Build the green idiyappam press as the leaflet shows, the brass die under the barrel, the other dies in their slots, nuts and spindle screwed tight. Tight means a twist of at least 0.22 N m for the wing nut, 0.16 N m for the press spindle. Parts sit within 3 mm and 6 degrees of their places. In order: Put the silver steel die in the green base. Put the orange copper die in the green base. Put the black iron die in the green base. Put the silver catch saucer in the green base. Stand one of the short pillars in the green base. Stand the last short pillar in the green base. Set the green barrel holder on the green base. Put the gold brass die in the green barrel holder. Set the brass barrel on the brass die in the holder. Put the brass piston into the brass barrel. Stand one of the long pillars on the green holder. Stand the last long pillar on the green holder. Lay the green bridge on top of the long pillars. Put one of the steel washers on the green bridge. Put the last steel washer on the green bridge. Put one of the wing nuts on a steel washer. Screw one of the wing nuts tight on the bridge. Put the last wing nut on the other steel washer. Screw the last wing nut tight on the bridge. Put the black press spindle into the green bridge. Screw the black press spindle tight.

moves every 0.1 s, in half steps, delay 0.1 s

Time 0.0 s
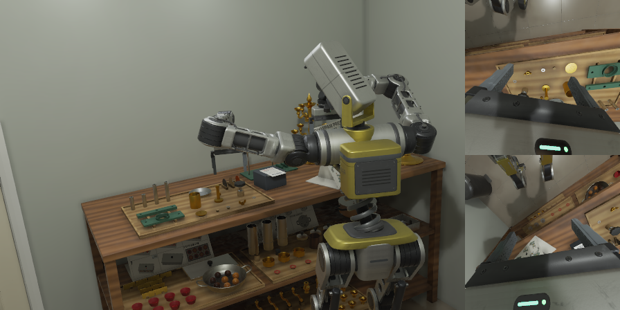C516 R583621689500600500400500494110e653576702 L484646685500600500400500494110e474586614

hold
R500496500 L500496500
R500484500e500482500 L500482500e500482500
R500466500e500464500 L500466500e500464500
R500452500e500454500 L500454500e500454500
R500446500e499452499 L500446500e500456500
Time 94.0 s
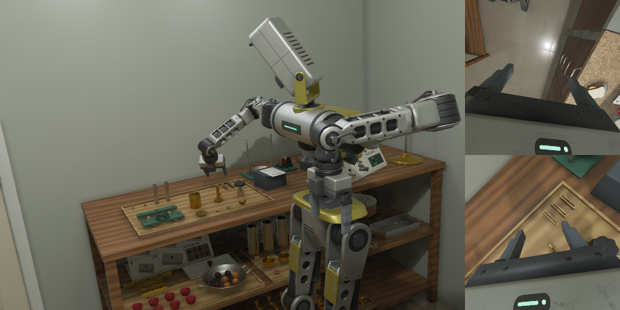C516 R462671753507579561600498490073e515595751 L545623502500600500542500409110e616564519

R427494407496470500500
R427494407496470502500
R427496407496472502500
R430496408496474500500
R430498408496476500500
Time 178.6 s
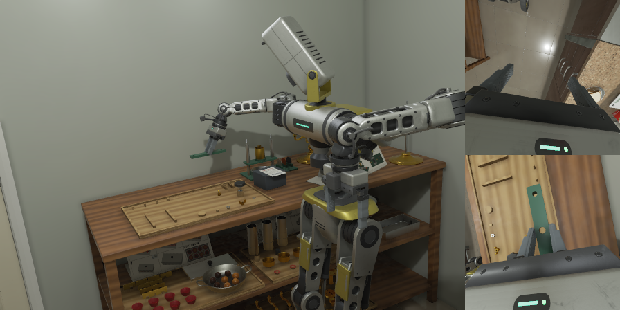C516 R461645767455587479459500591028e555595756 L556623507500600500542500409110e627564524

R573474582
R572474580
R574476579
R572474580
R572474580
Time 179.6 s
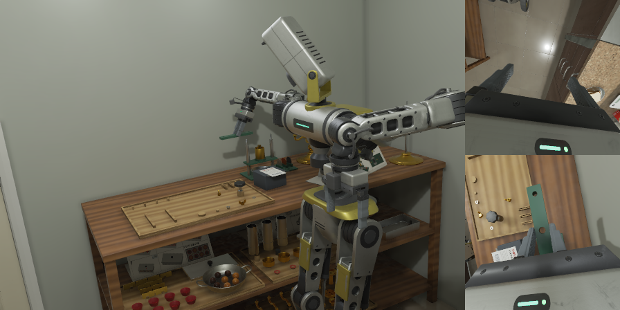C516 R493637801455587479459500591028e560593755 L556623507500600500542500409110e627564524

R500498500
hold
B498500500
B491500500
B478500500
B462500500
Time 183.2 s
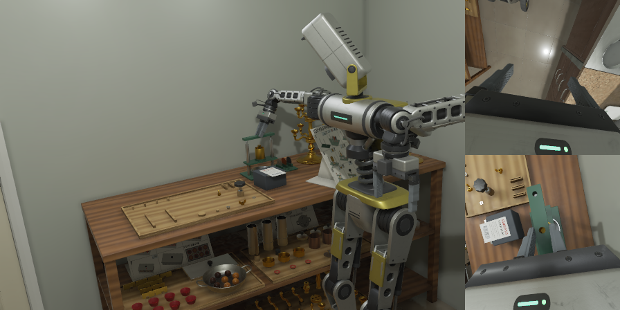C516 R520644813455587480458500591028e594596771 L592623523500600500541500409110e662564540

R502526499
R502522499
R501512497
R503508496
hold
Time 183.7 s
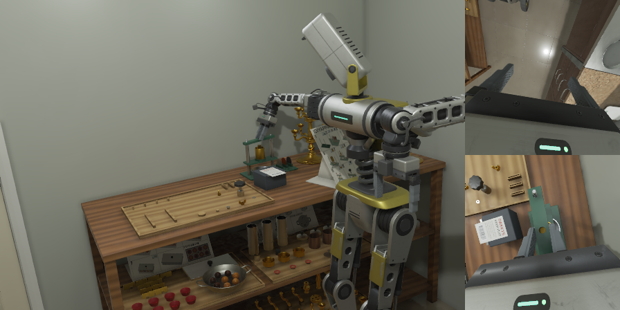C516 R520648813454586480459499591028e594597771 L592623523500600500541500409110e662564540

hold
R502504499499502498500
R502500499499504498500
hold
R504500498
R504502498499498498500
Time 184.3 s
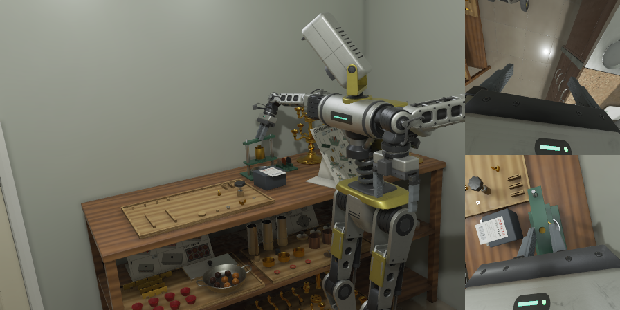C516 R520648814454586480459499591028e594597771 L592623524500600500541500409110e662564540

R504502498499496498500
hold
R501502497
hold
R501504497
R499504498499500498500
R499504498499502498500
R501506497
R502508499
R502512499
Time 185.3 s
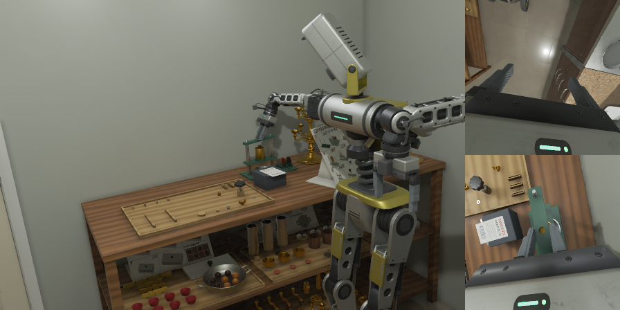C516 R520648814454587480459500591028e594597771 L592623523500600500541500409110e662564540

hold
R502514499499500498500
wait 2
R502506499
R503502501
R500500500
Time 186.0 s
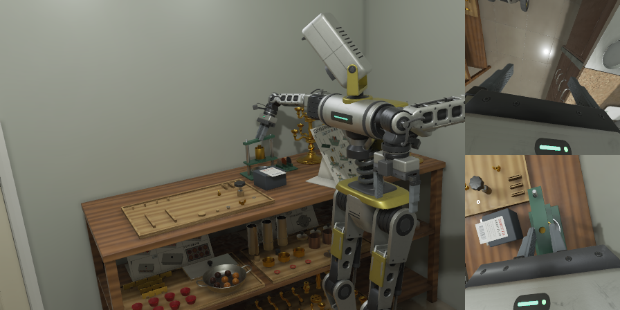C516 R520648813454586479458500591028e594597771 L592623523500600500541500409110e662564540

hold
R499502498
R500502496
hold
R503502496
R503504496
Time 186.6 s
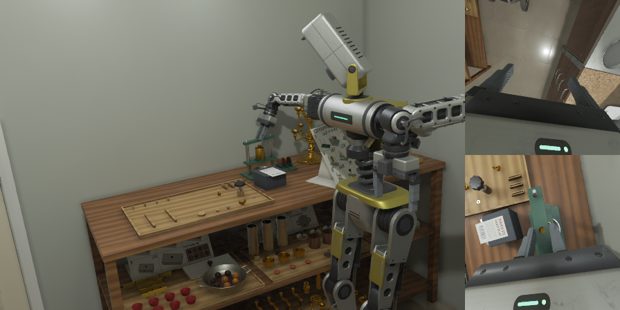C516 R520648813454586480458499591028e594597771 L592623523500600500541500409110e662564540

R504504498
hold
R503506501499502498500
R502506499
R501508497
R501512497499500498500e501512497
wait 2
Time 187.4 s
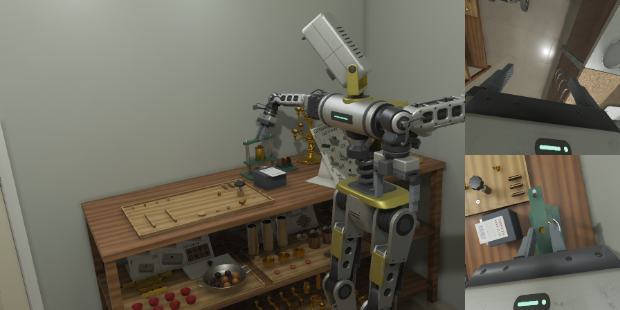C516 R520648813454586480458499591028e594598771 L592623523500600500541500409110e662564540

hold
R502506499499504498500
R502502499499506498500
R504500498
R504500498499502498500
R504502498499498498500
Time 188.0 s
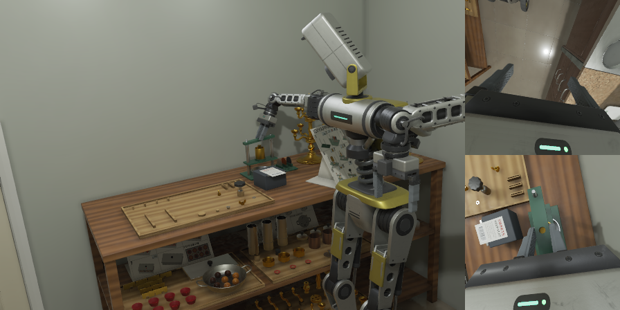C516 R520648814454586480459499591028e594598771 L592623524500600500541500409110e662564540

R504502498499496498500
R504502498499496498500
R501502497499496498500
hold
R500504496501498497500
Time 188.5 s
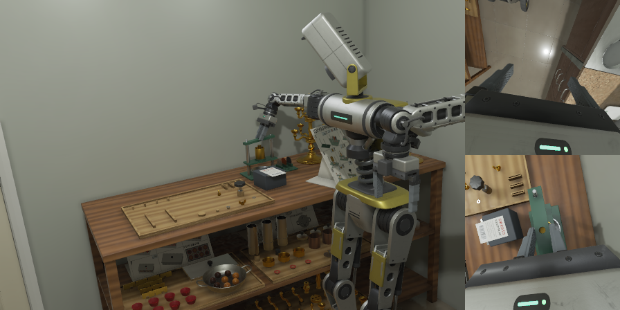C516 R520648814454586479458500591028e594598771 L592623523500600500541500409110e662564540

R498502496501502497500
R501500497500504500500
R501502497
R501504497497500499500
R503504496
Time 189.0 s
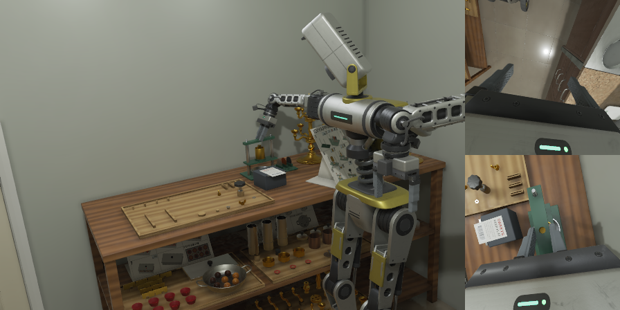C516 R520649813454587479458500591028e594598771 L592623523500600500541500409110e662564540

R502504499
R501504497
R501502497
hold
hold
R500498500500500500500
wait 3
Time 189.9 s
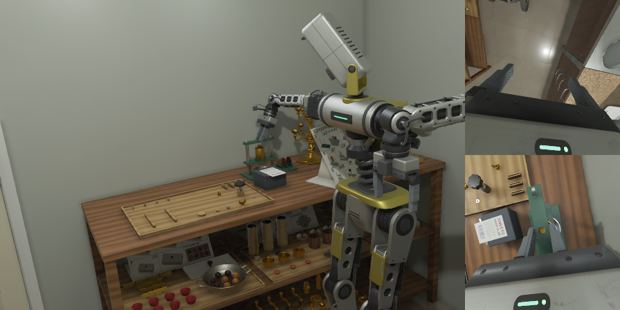C516 R520649814455587479458500591028e594598771 L592623523500600500541500409110e662564540

R500498500
hold
hold
hold
R500500500500500500514
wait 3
R500494500
R502468499
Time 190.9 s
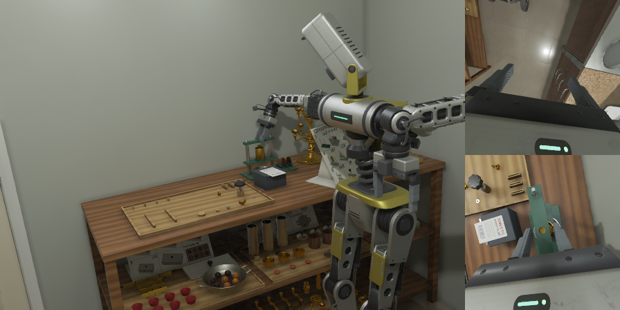C516 R520649814455587479458500591042e593598771 L592623523500600500541500409110e662564540

R501438497502502499500
R501414493501502497500
R497416481500504496485
R491466448500512491500
R486520417500522487500e542492490
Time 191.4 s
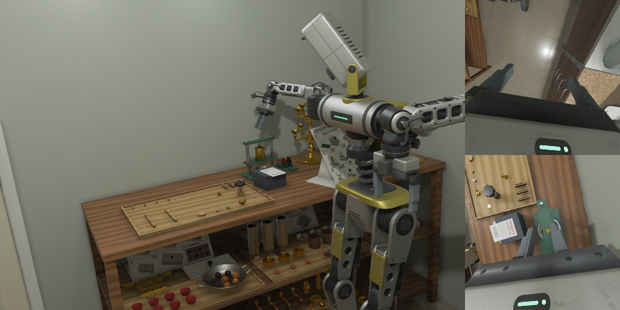C516 R520632808457588482463501593027e597589771 L592623523500600500541500409110e662564540

R484550403501524484500e537500490
R482554404501524484500
R484556404498524483500
R486556404498526483500
R484554404501526484500
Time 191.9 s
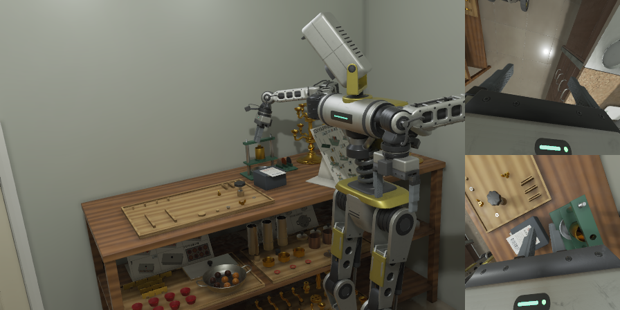C516 R515646783468594491485505599027e602586769 L592623523500600500541500409110e662564540

R484554404501524484500e464482509
R484554403500524482500e451494514
R484554403500526482500
R484554404500526482500
R486556404498526483500
